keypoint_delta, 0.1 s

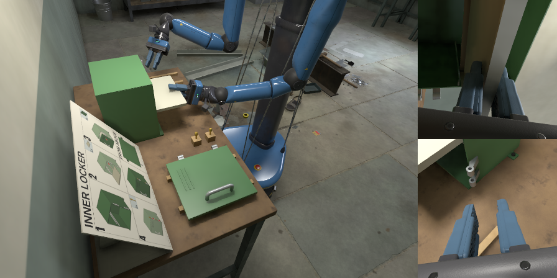R -244 567 1017, -29 61 -74, -95 -13 27, 26. L -132 562 820, -94 -27 -23, 25 -96 11, 16. Base. Camera 1477, 3 72 70, 100 -4 0

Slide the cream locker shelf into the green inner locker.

R500500500 L471497487495520498504489502 B500500500
